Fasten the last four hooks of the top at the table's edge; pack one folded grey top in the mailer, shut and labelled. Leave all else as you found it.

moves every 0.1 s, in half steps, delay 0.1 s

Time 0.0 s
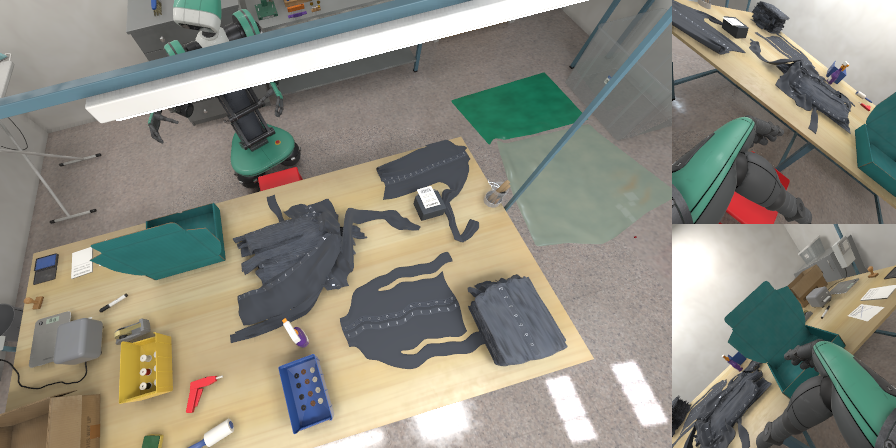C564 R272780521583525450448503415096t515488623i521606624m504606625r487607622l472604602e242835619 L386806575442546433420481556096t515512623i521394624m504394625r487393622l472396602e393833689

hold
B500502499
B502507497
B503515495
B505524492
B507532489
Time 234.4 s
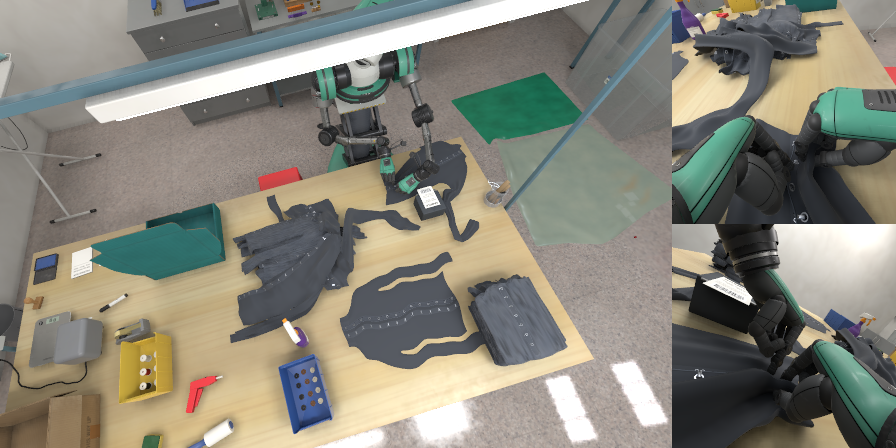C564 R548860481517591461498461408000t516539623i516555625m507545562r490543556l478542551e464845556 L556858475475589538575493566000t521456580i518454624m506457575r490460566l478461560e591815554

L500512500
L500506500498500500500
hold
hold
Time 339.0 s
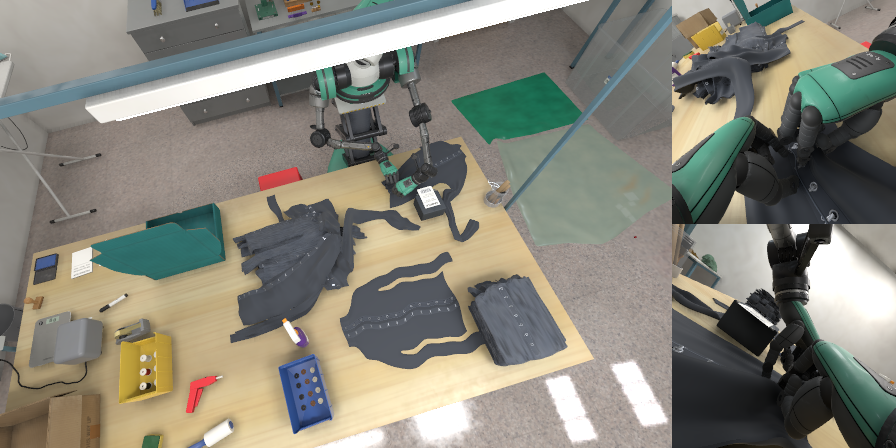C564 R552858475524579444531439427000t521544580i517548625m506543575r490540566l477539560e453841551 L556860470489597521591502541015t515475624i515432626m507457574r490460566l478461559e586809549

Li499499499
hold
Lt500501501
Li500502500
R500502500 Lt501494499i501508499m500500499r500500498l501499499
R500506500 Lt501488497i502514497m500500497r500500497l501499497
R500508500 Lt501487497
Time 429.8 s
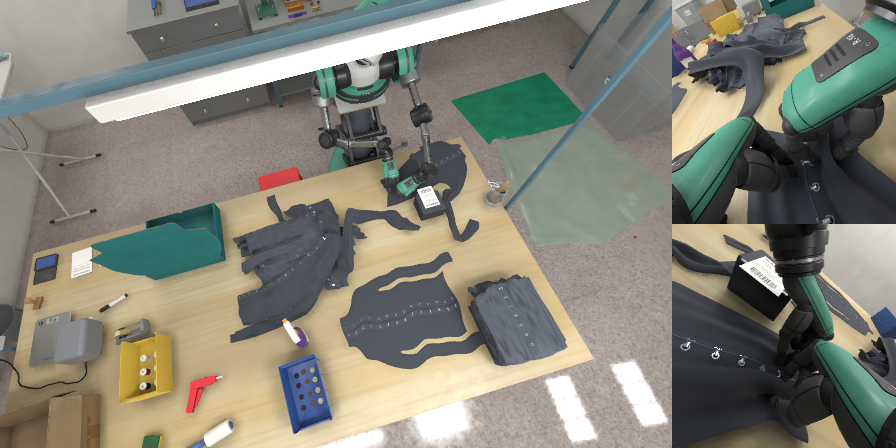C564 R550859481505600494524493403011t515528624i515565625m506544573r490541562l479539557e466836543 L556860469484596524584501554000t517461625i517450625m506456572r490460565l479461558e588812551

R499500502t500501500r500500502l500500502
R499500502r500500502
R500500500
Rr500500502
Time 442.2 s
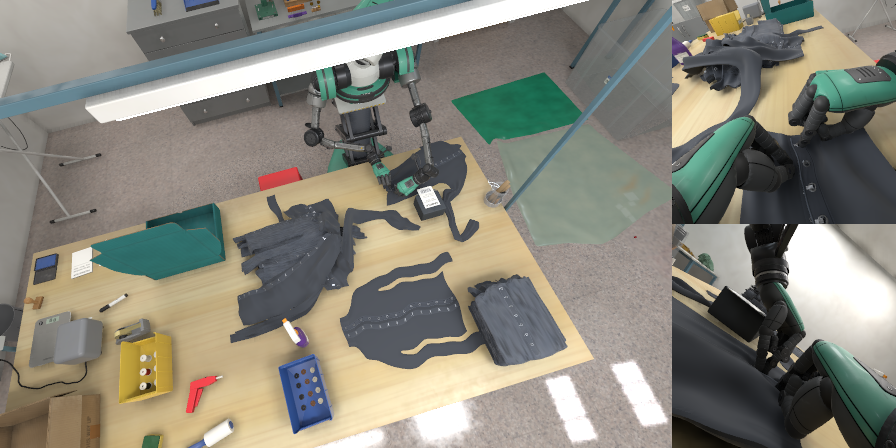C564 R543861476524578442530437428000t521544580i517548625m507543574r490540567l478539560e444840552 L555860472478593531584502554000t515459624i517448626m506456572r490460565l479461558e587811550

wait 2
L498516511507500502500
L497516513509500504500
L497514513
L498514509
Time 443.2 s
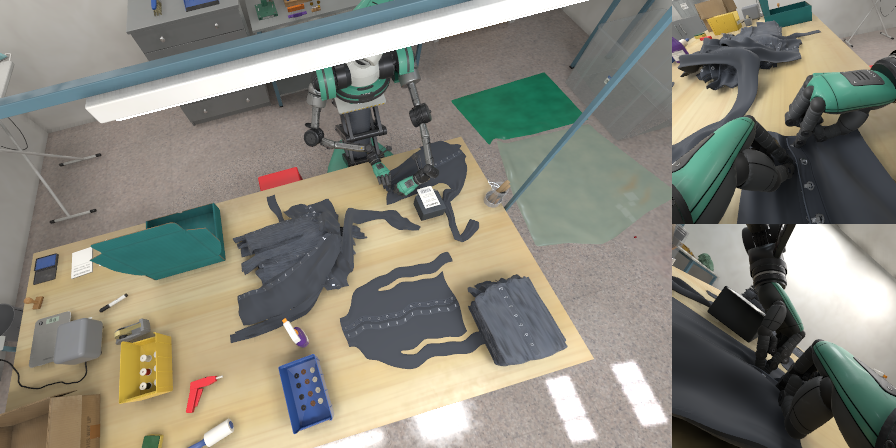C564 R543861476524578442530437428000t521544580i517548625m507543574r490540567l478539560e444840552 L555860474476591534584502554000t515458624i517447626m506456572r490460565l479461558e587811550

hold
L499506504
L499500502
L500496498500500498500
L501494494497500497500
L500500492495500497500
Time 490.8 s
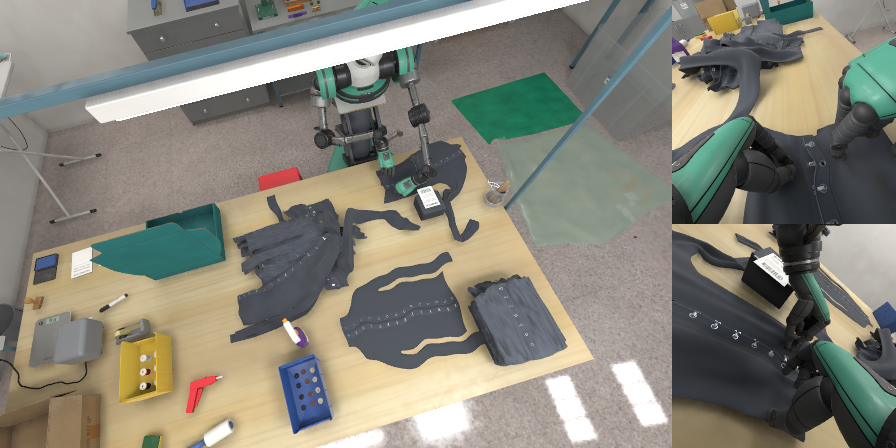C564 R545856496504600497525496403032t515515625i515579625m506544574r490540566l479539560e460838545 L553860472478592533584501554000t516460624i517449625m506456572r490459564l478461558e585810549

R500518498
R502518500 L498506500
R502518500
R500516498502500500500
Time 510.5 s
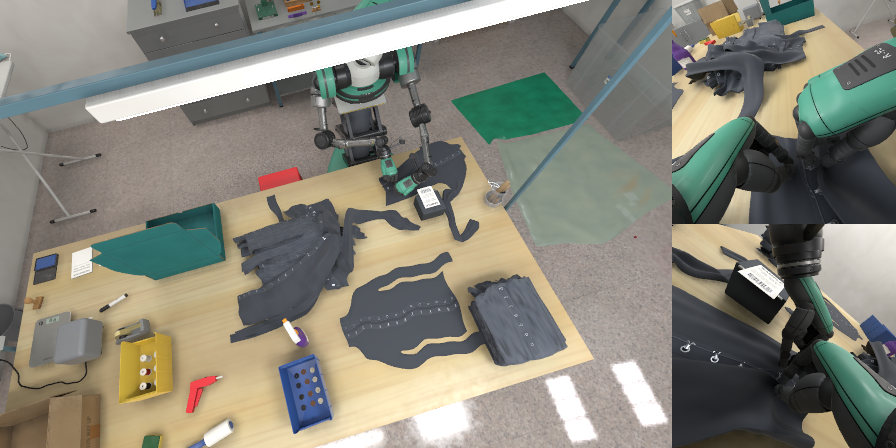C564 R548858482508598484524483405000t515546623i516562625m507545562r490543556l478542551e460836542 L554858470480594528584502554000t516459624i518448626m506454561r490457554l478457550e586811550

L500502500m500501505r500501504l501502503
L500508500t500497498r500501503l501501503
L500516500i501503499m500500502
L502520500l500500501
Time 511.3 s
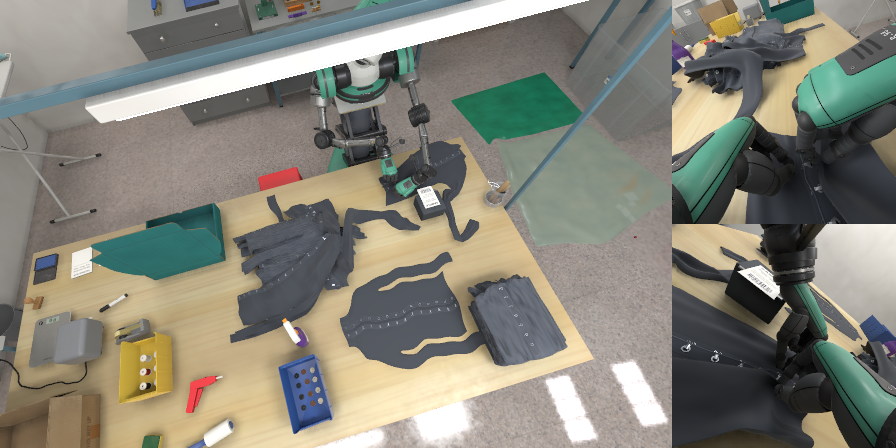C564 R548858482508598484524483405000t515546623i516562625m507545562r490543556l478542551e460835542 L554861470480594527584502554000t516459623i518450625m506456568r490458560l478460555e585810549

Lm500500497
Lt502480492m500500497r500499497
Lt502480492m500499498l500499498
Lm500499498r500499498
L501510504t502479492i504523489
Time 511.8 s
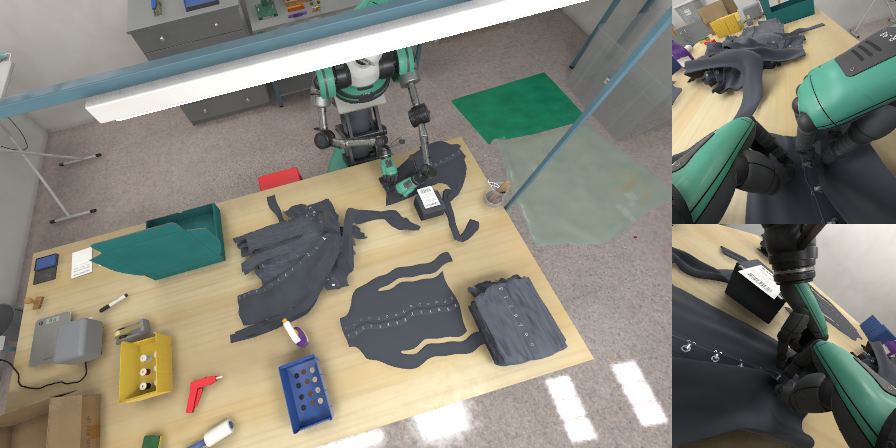C564 R548858482508598484524483405000t515546623i516562625m507545562r490543556l478542551e460836542 L554861470480594527584502554000t516458623i517450625m506456564r490457557l478459552e585810549

L499510506
L498512509
L498512509
L498512509
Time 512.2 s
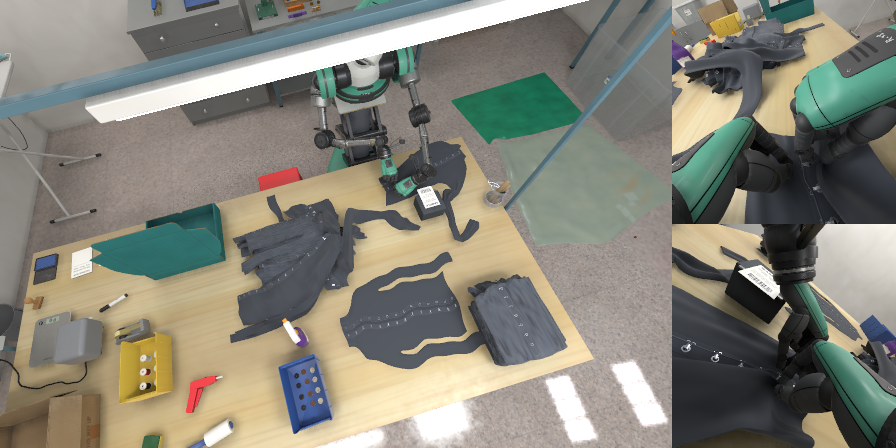C564 R548858482508598484524483405000t515546623i516562625m507545562r490543556l478542551e460836542 L554860470480594527584502554000t515457623i517449626m506455563r490457556l478458551e586812550

L498512511
Lt503481492
hold
hold
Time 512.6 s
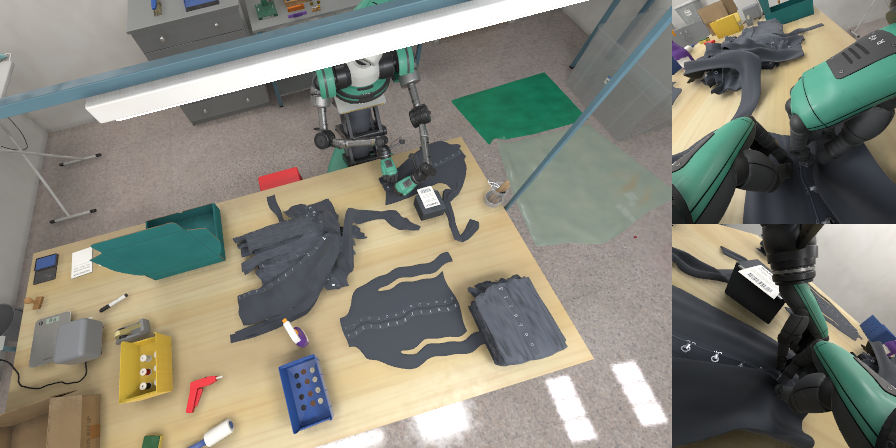C564 R548858482508598484524483405000t515546623i516562625m507545562r490543556l478542551e460836542 L553860471480594527584503554000t514456623i517448626m506455563r490457556l478458551e587813551

R503500497493502498500
R505498495489502497500
R504498493487500497500
R504498493487500497500
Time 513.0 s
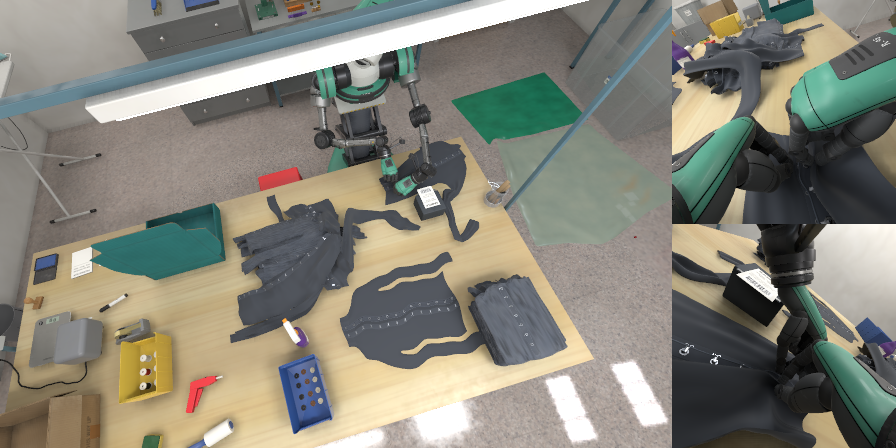C564 R549858482509597479523478405000t515546623i516562625m507545562r490543556l478542551e460836542 L553860471480594527584503554000t514456623i517448626m506455563r490457556l478458551e587813551

R502500493 L499512504
R501500498496500499500
hold
hold
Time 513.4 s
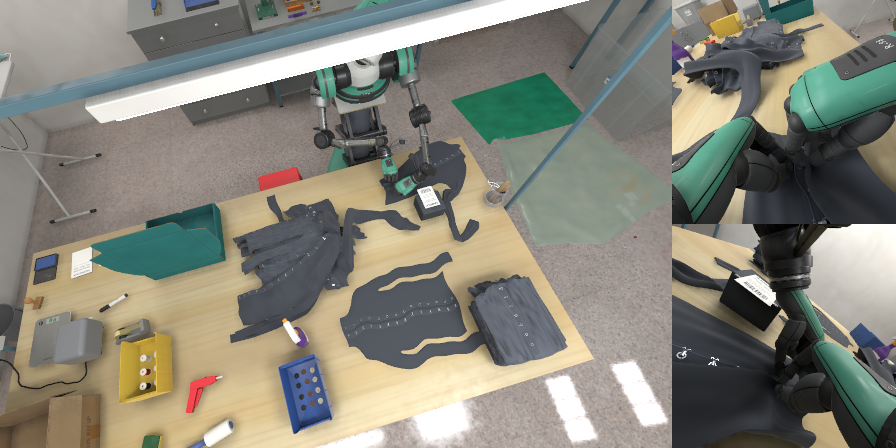C564 R549857481510596474523473407000t515546623i516562625m507545562r490543556l478542551e459836543 L553860471480594527584503554000t514456623i517448626m506455563r490457556l478458551e587813551

hold
L499512506
L498512509
L498512511
L498512511
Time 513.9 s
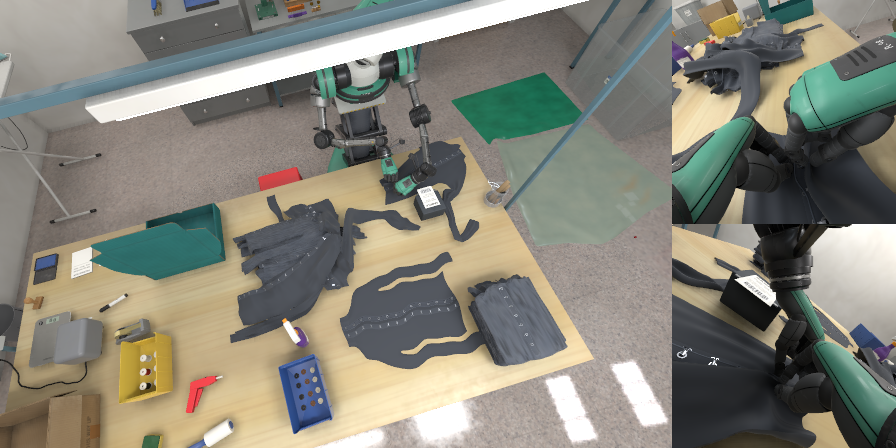C564 R549858481510596474523473407000t515546623i516562625m507545562r490543556l478542551e459836543 L553860472480594527584503554000t514456623i517448626m506455563r490457556l478458551e587814552

hold
hold
L501512506
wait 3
R500504498502500500500
R498506499504500501500
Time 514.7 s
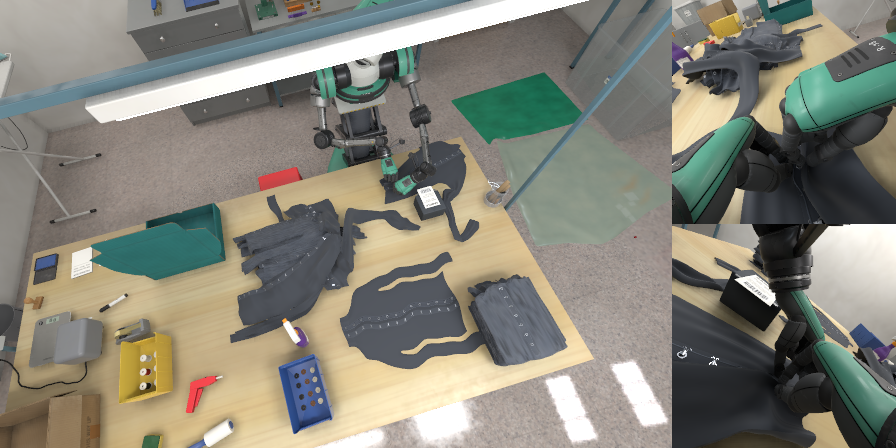C564 R549857481510596474523473407000t515546623i516562625m507545562r490543556l478542551e459836543 L553860473480594527584503554000t513456623i516448626m506455563r490457556l478458551e588815553

R498508499507500502500e500494492
R498508499507500502500
R498506499504500501500
R500502498
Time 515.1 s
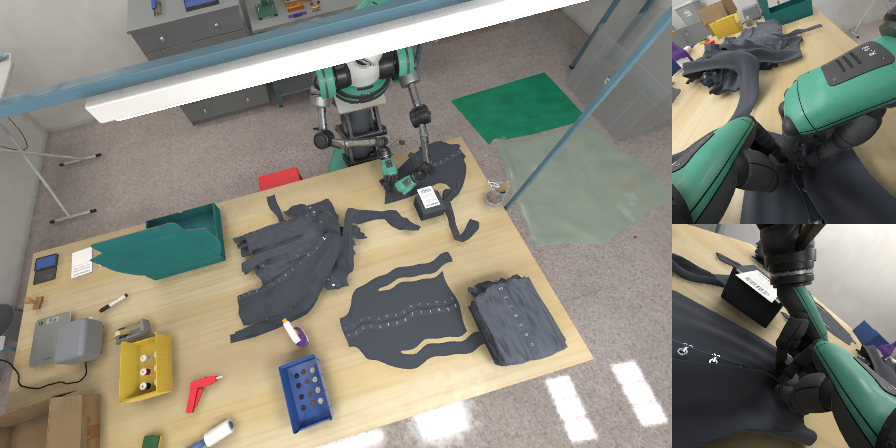C564 R549859481509597477524476406000t516546623i516562625m507545562r490543556l478542551e459836542 L553860473480594527584503554000t513456623i516448626m506455563r490457556l478458551e588815553

hold
hold
R500504498502500501500
R500506498504500501500
R500508498506500501500
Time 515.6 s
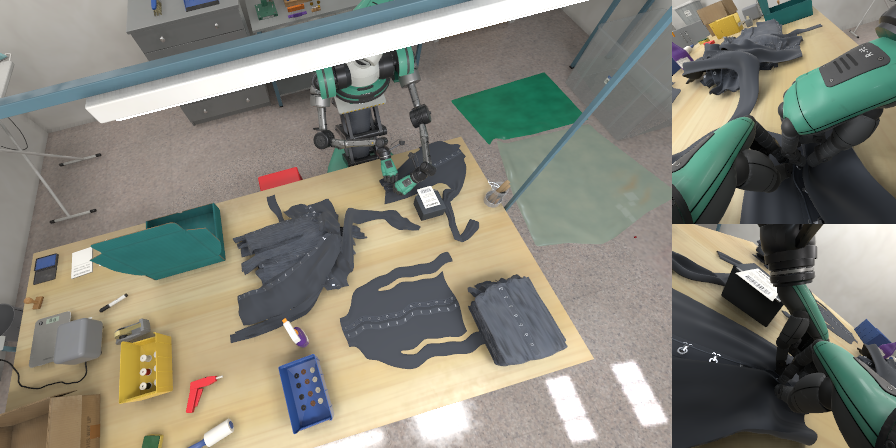C564 R549859481509597479524478405000t516547623i516562625m507545562r490543556l478542551e459836542 L553860473480594527584503554000t513456623i516448626m506455563r490457556l478458551e588815553

R498508499
R498506499502500501500
hold
hold
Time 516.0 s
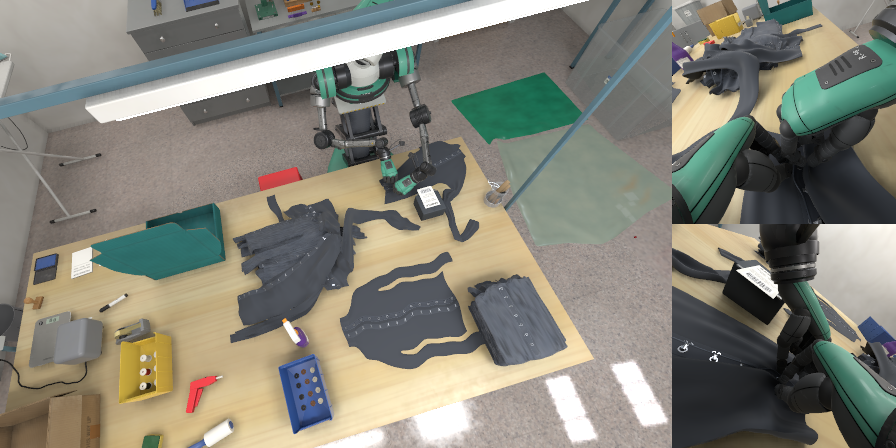C564 R548860481509598482524480405000t516547623i516562625m507545562r490543556l478542551e460835542 L553860473480594527584503554000t513456623i516448626m506455563r490457556l478458551e588815553

R500508498502500501500
R500512498
R501514496504500501500
R499516496
hold
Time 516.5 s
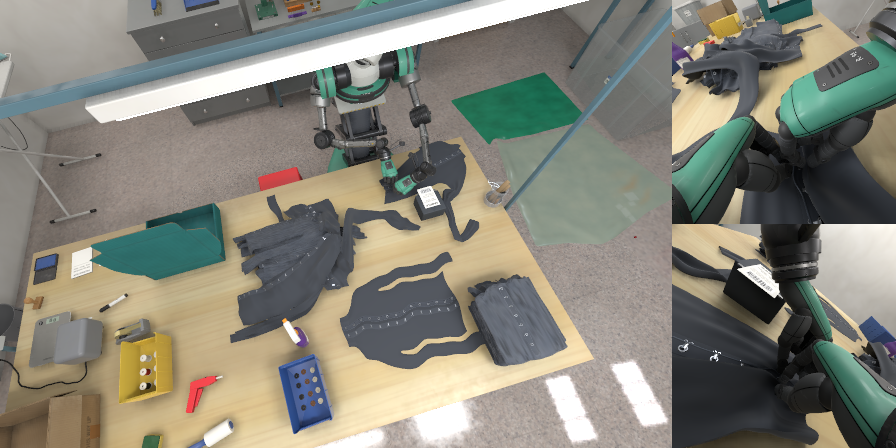C564 R549860480508598483524481405000t516547623i516562625m507545562r490543556l478542551e460835541 L553860473480594527584503554000t513456623i516448626m506455563r490457556l478458551e588815553

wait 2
R500514498
R498514500
R499512502
R497512505
R497512505
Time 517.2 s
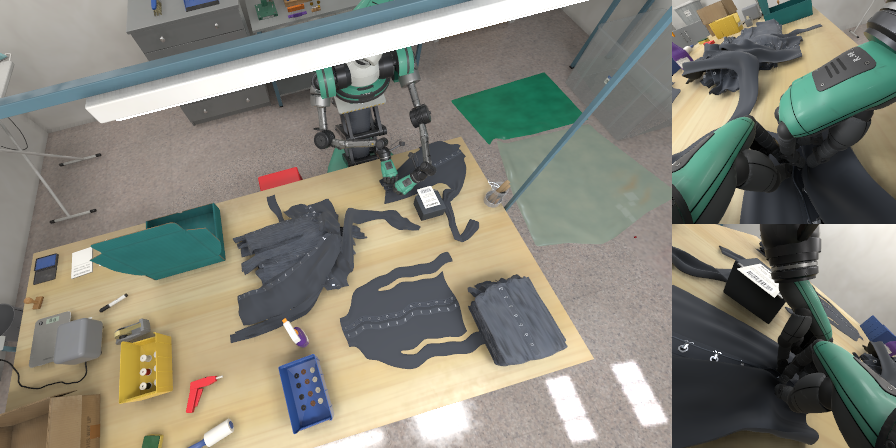C564 R548860481509598483524482405000t516547623i516562625m507545562r490543556l478542551e460835541 L553860473480594527584503554000t513456623i516448626m506455563r490457556l478458551e588815553

R497512505
R498510507
R498510507
R498508507
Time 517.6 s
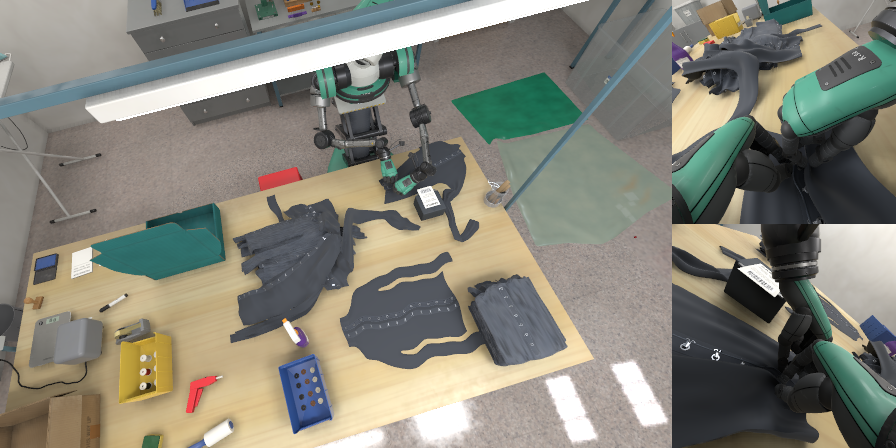C564 R548860481509598483524482405000t516547623i516562625m507545562r490543556l478542551e460836542 L553860473480594527584503554000t514456623i516448626m506455563r490457556l478458551e588815553

hold
R497506505
R497506505
R498504507
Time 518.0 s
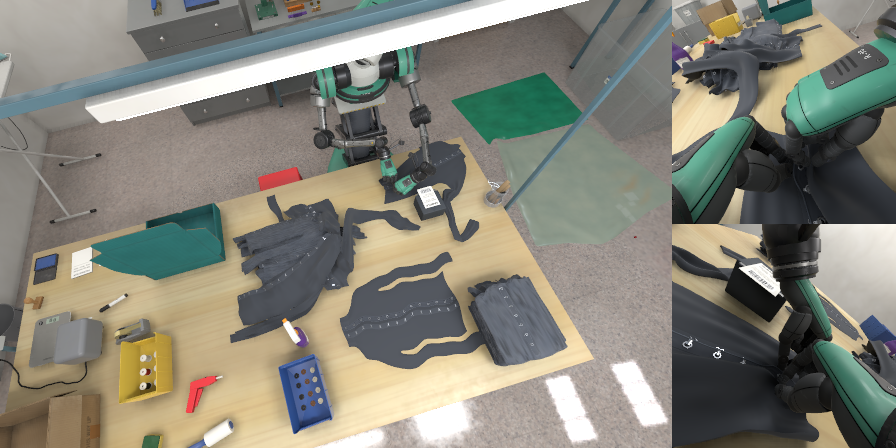C564 R548860482508598483524482405000t516547623i516562625m507545562r490543556l478542551e459836542 L553860473480594527584503554000t514456623i516448626m506455563r490457556l478458551e588815553

hold
R499504504
hold
hold
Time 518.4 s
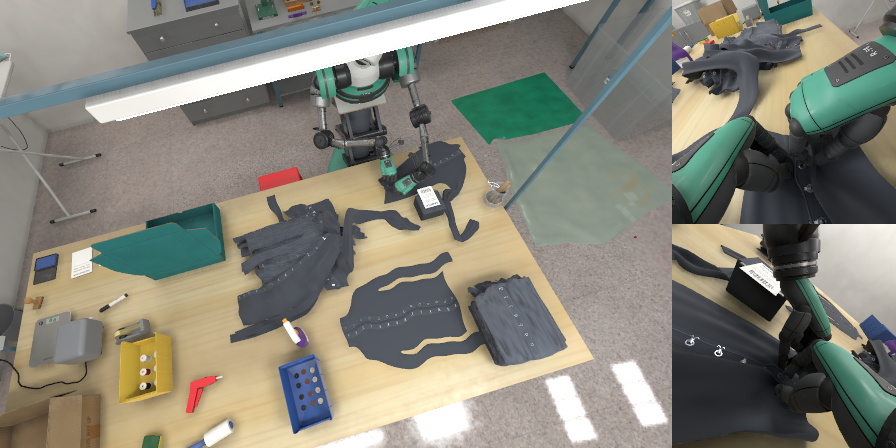C564 R548860483508598483524482405000t516547623i516562625m507545562r490543556l478542551e459836542 L553860473480594527584503554000t514456623i516448626m506455563r490457556l478458551e588815553

hold
R500504502500500500500
R499504504498500500500
R498502507496502499500
R498502507496502499500
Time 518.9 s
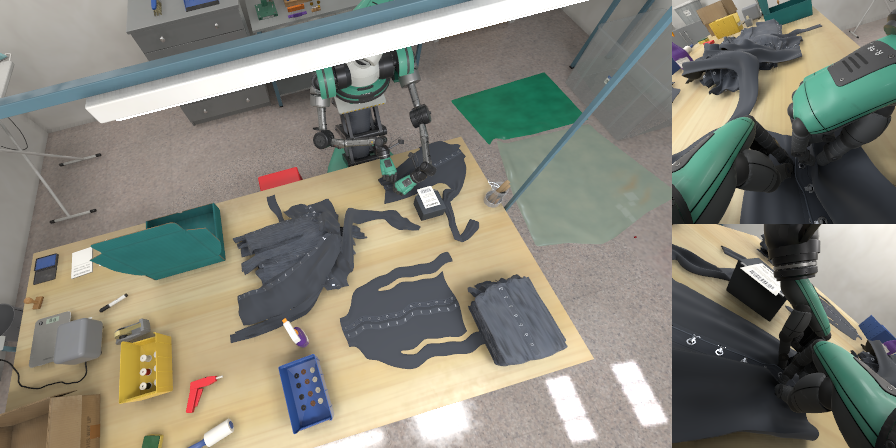C564 R547860484508598483524481405000t516547623i516562625m507545562r490543556l478542551e459836543 L553860473480594527584503554000t514456623i517448626m506455563r490457556l478458551e588815553

R499502506496500499500
R499500506496500499500
R499500506496500499500
R499500506496500499500
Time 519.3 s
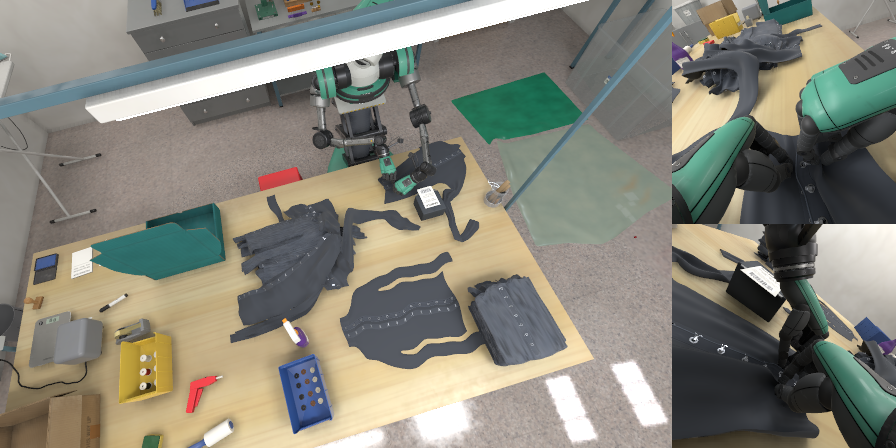C564 R547860485509597479523478405000t516547623i516562625m507545562r490543556l478542551e458837544 L553860473480594527584503554000t514456623i517448626m506455563r490457556l478458551e588815553

R499500502
hold
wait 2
R500502502
R499502504
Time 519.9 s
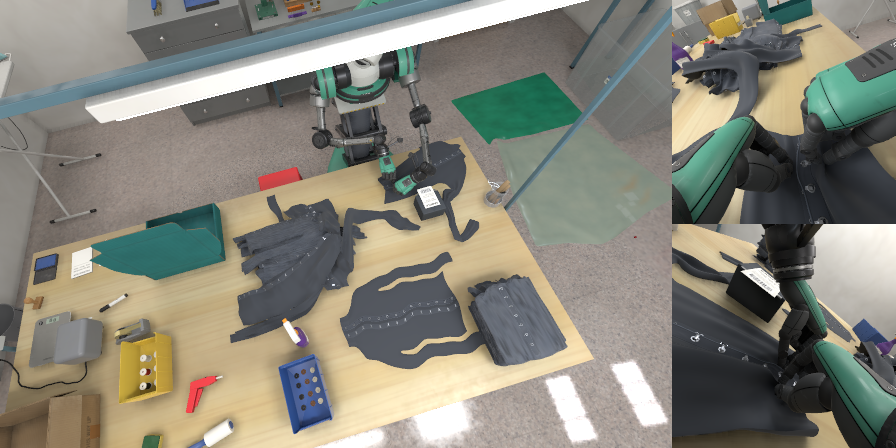C564 R547860486509597477524476406000t516547623i516562625m507545562r490543556l478542551e457837544 L553860473480594527584503554000t514456623i517448626m506455563r490457556l478458551e588815553

R499502504
R499502504
hold
hold
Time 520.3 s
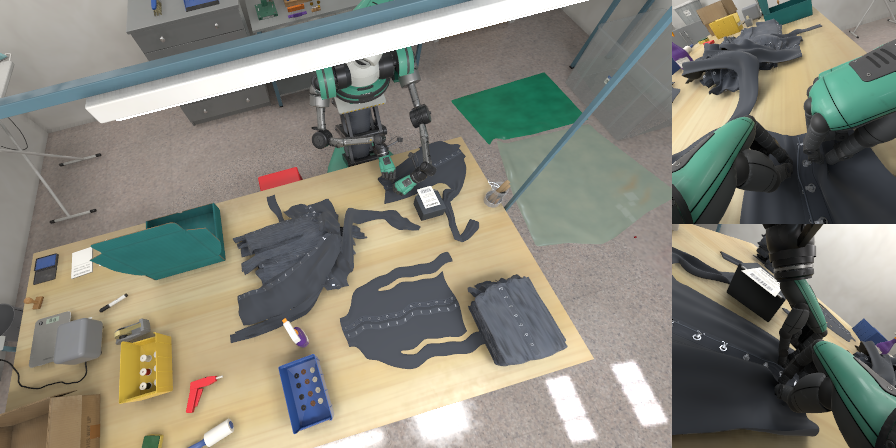C564 R547860487509597477524476406000t516547623i516562625m507545562r490543556l478542551e456838545 L553860473480594527584503554000t514456623i517448626m506455563r490457556l478458551e588815553

hold
R500502500
R499502502
R499502504
R499502504
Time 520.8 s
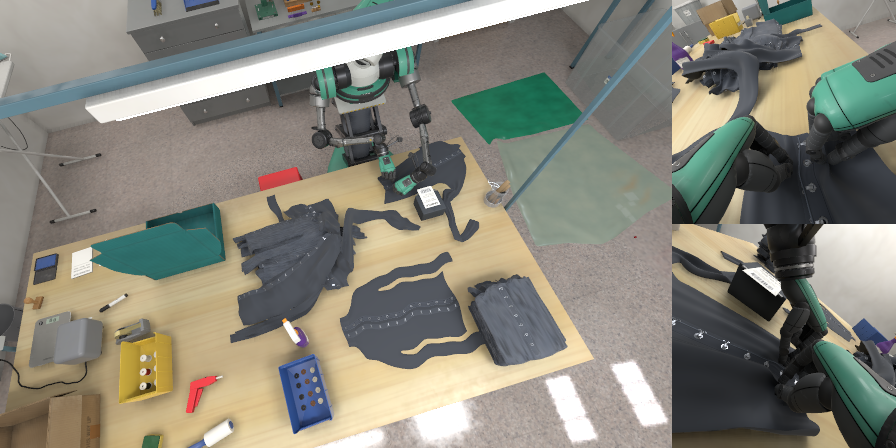C564 R547860487509597477524476406000t516547623i516562625m507545562r490543556l478542551e456838545 L553860473480594527584503554000t514456623i517448626m506455563r490457556l478458551e588815553

hold
hold
R500500500
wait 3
R500502500
R499502502
R499502504
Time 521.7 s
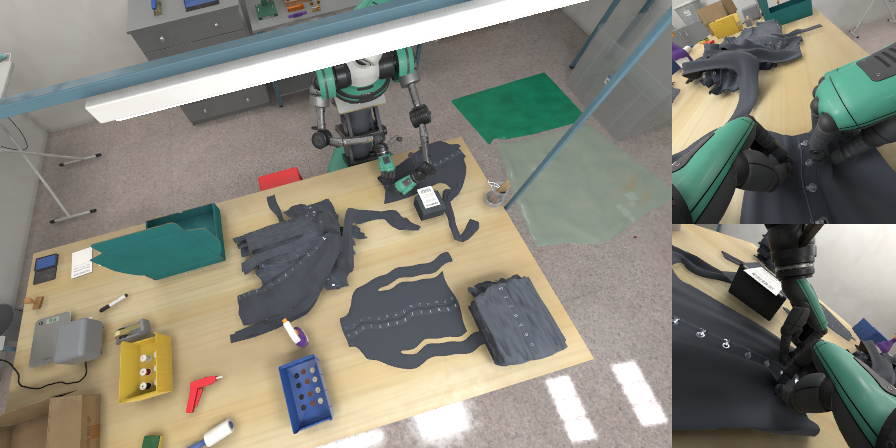C564 R546860488509597477524476406000t516547623i516562625m507545562r490543556l478542551e456838545 L553860473480594527584503554000t514456623i517448626m506455563r490457556l478458551e588815553

R499502504
hold
hold
R500500500
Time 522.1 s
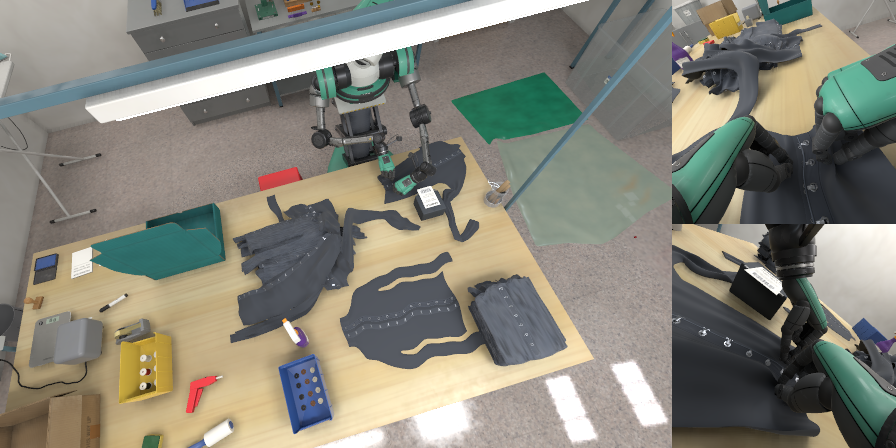C564 R546860489509597477524476406000t516547623i516562625m507545562r490543556l478542551e456838546 L553860473480594527584503554000t514456623i517448626m506455563r490457556l478458551e588815553

hold
hold
R500502500
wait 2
R500500500
R499502502
R499502504
R499502504
R499500504
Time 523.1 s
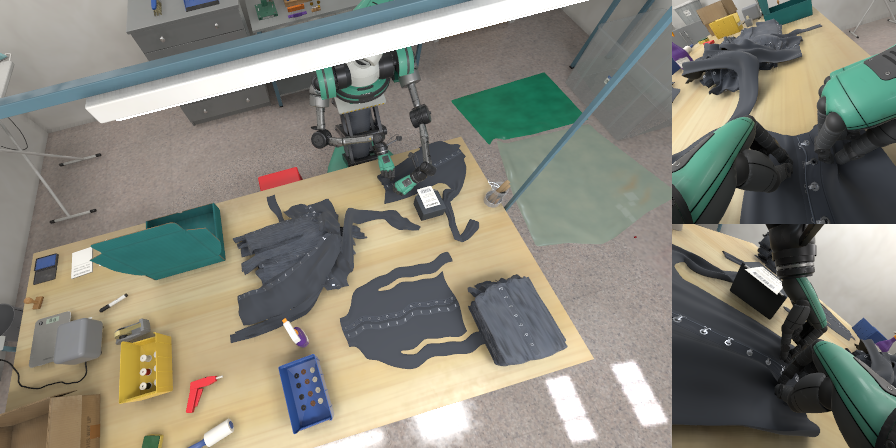C564 R546860489509597477524476406000t516547623i516562625m507545562r490543556l478542551e455839546 L553860473480594527584503554000t514456623i517448626m506455563r490457556l478458551e588815553

hold
hold
hold
R502500493
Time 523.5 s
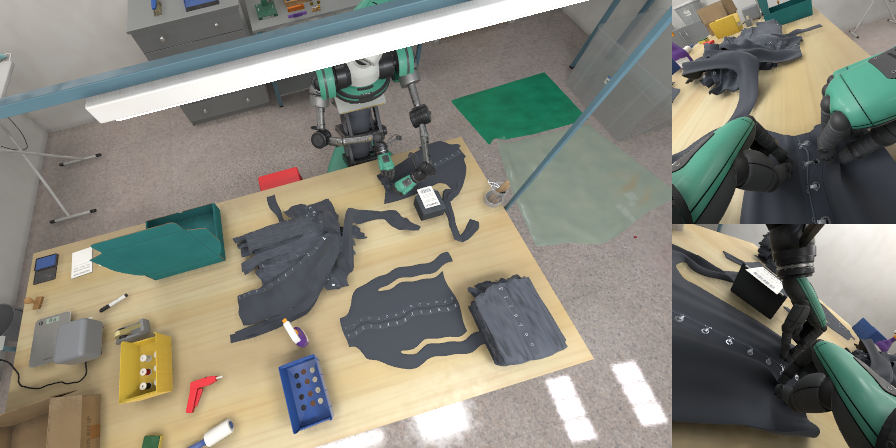C564 R546860490509597477524476406000t516547623i516562625m507545562r490543556l478542551e455839546 L553860473480594527584503554000t514456623i517448626m506455563r490457556l478458551e588815553

R503498489
R503496487
R503494487
R503494487
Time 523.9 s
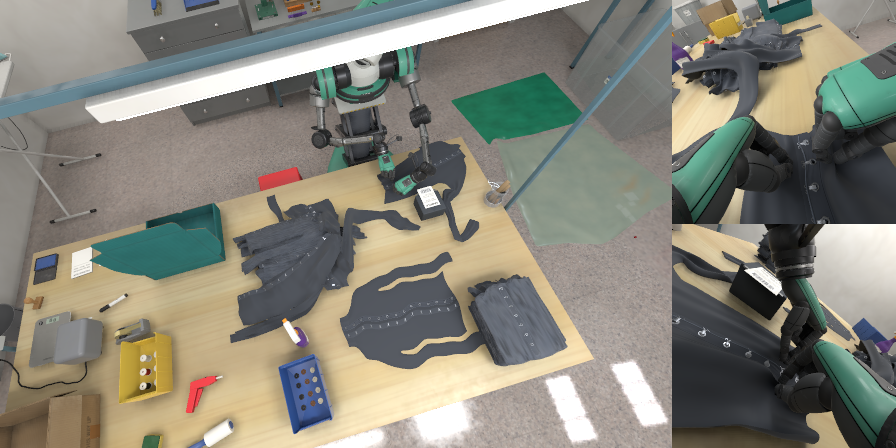C564 R546860489509597478524476406000t516547623i516562625m507545562r490543556l478542551e456838546 L553860473480594527584503554000t514456623i517448626m506455563r490457556l478458551e588815553

R505494486
R505496488
R505496488
R503498489
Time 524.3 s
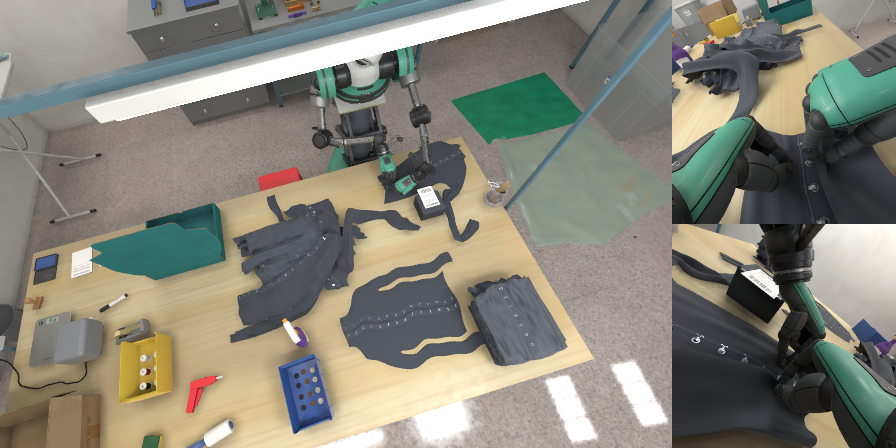C564 R547859486509597478524476406000t516547623i516562625m507545562r490543556l478542551e457838545 L553860473480594527584503554000t514456623i517448626m506455563r490457556l478458551e588815553

R503498487e502492489 L501514504
R503498487
R503498487
hold
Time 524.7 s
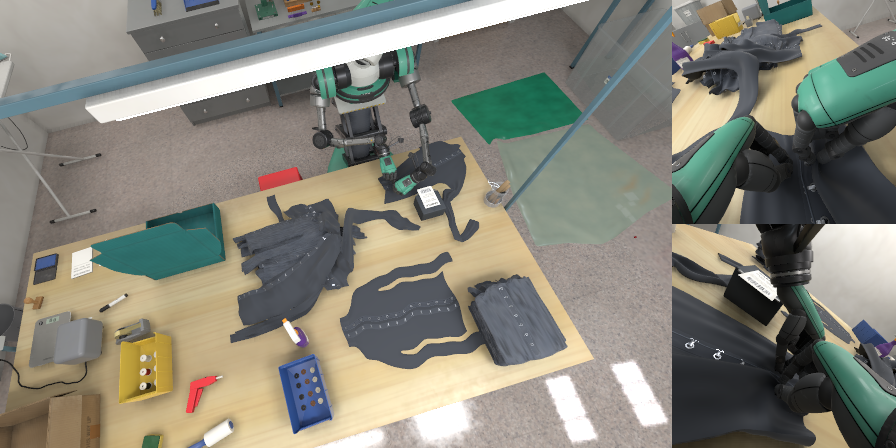C564 R548858484509597477524476406000t516547623i516562625m507545562r490543556l478542551e458836543 L553860473480594527584503554000t514456623i517448626m506455563r490457556l478458551e588815553

R501500496
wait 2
R501500496
R502500493
R502500491
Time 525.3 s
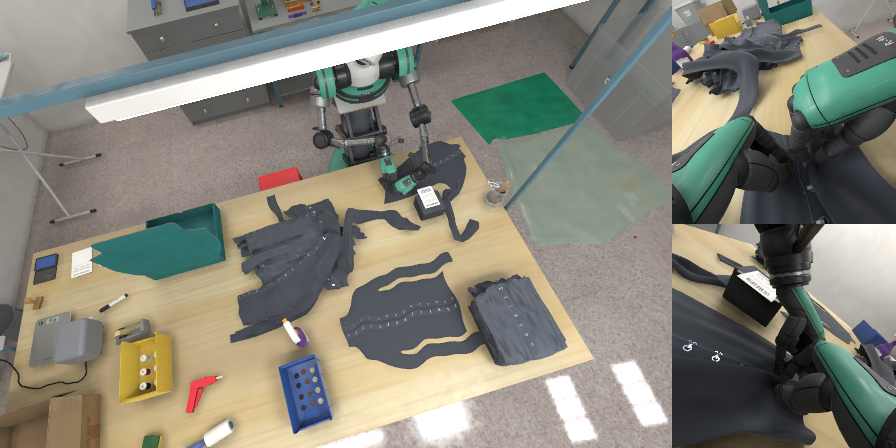C564 R548858483509597478524476406000t516547623i516562625m507545562r490543556l478542551e458836543 L553860473480594527584503554000t514456623i516448626m506455563r490457556l478458551e588815553

R502502493
hold
R501500498
hold
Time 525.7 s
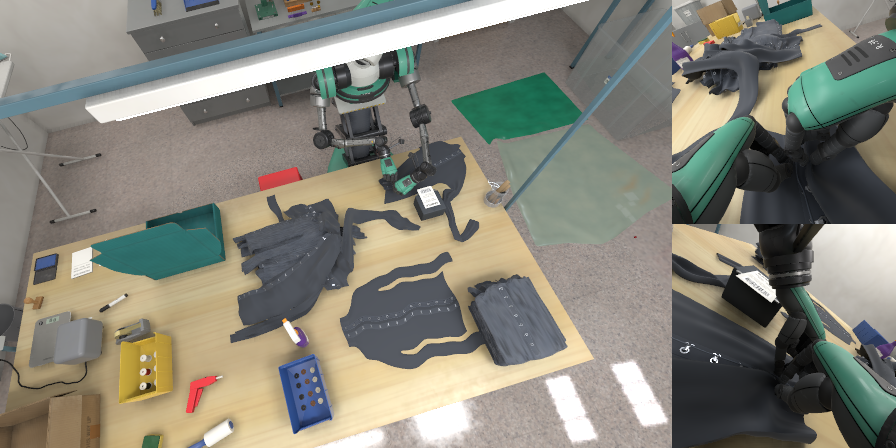C564 R548858482509597478524476406000t516547623i516562625m507545562r490543556l478542551e459836542 L553860473480594527584503554000t514456623i516448626m506455563r490457556l478458551e588815553

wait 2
R501502494
R502502491
R500504492502500500500
R501506494504500501500
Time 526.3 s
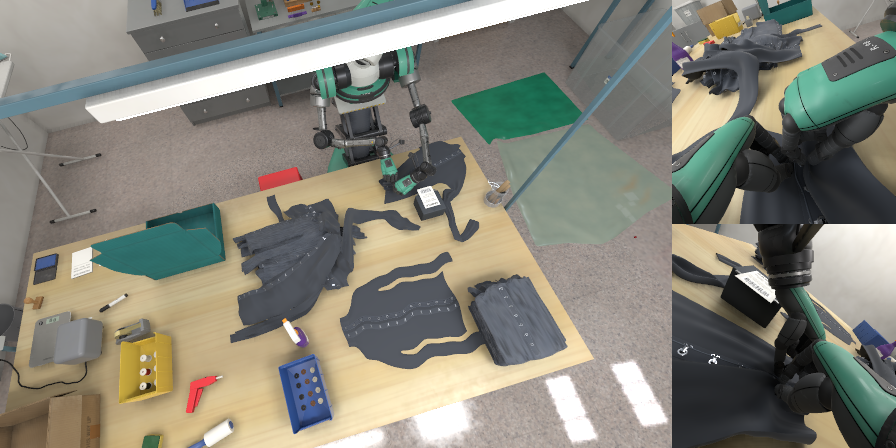C564 R548858481509597478524476406000t516547623i516562625m507545562r490543556l478542551e459836542 L553860473480594527584503554000t514456623i516448626m506455563r490457556l478458551e588815553

R499510494504500501500
R499510496504500501500
R499512496504500501500
R499512496507500502500
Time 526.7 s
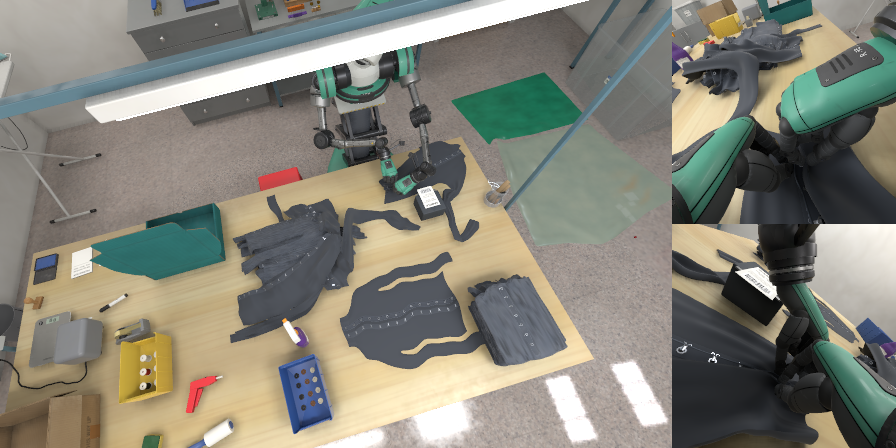C564 R548859480509598480524478405000t516547623i516562625m507545562r490543556l478542551e459836542 L553860473480594527584503554000t514456623i516448626m506455563r490457556l478458551e588815553

R499514496
R500516498505500503500
R498516499 L500514502
R498516499
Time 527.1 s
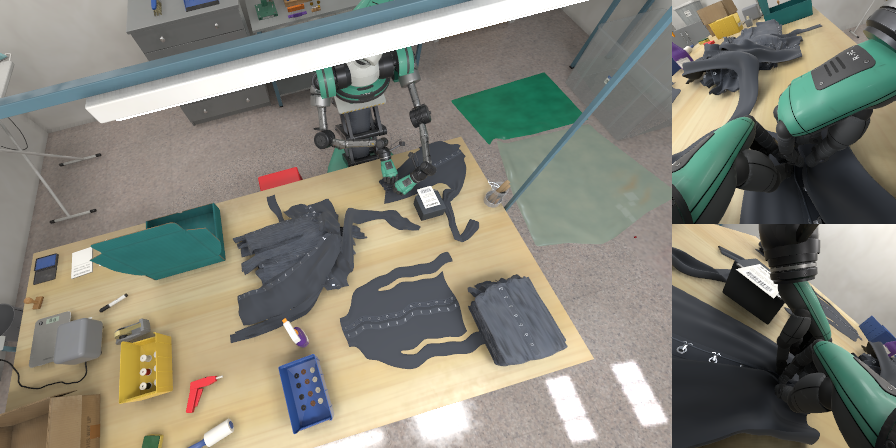C564 R548860480508598483524482405000t516547623i516562625m507545562r490543556l478542551e460835541 L553860473480594527584503554000t513456623i516448626m506455563r490457556l478458551e588815553

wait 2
R498516500504500501500
hold
R497516503505500503500
R497516503505500503500
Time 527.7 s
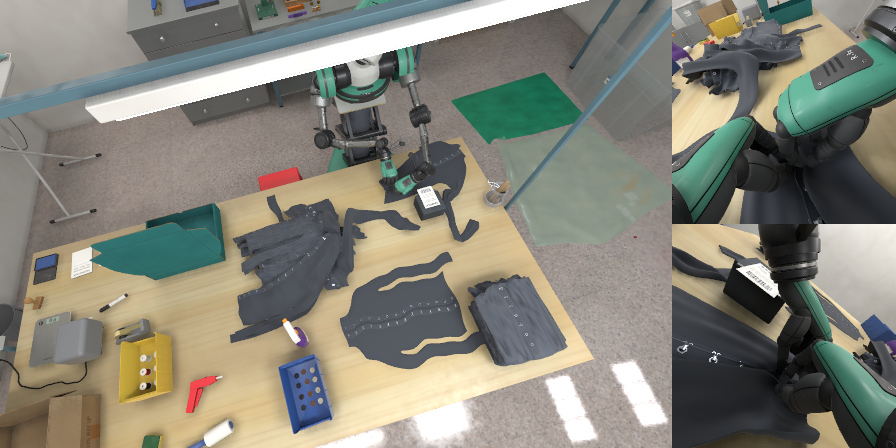C564 R548860480509598484524483405000t516547623i516562625m507545562r490543556l478542551e460835541 L553860473480594527584503554000t513456623i517448626m506455563r490457556l478458551e588815553

R497516503505500503500
R497514503507500502500
R497514505
R497514505505500503500
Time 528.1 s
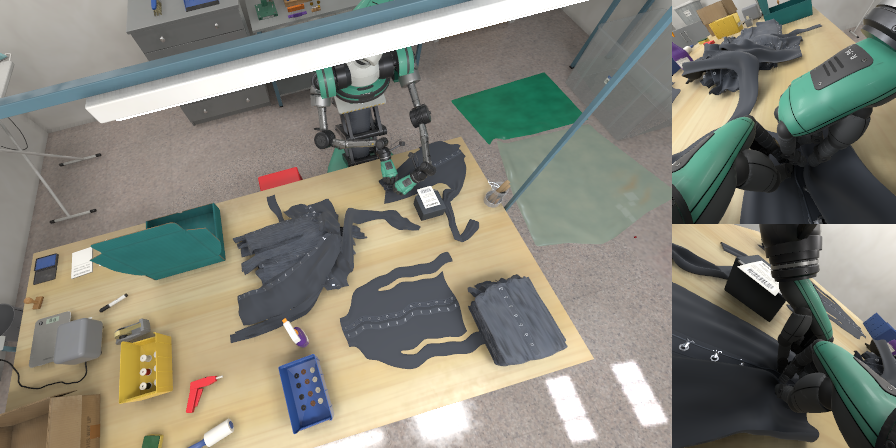C564 R548860481508599487525485404000t516547623i516562625m507545562r490543556l478542551e461835541 L553860473480594527584503554000t514456623i517448626m506455563r490457556l478458551e588815553

R497514505505500503500
R497514505507500502500
R499514504507500502500
R497514505
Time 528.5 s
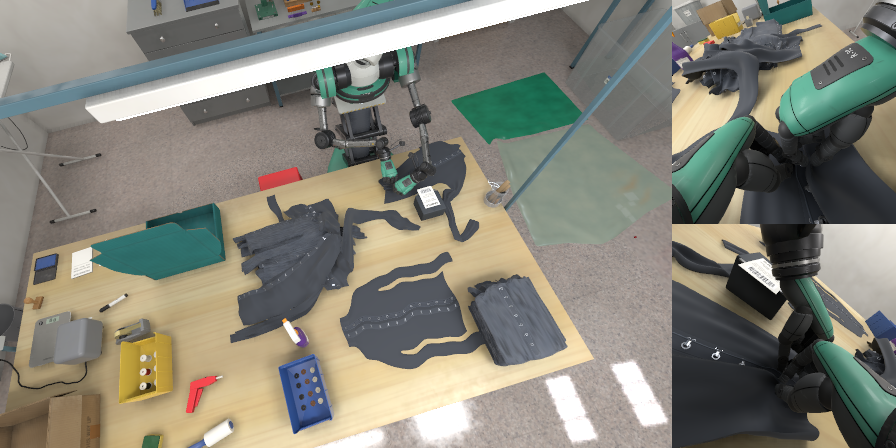C564 R548860482507599489525487404000t516547623i516562625m507545562r490543556l478542551e461835541 L553860473480594527584503554000t514456623i517448626m506455563r490457556l478458551e588815553

R497514505505500503500
R497514505507500502500
hold
hold
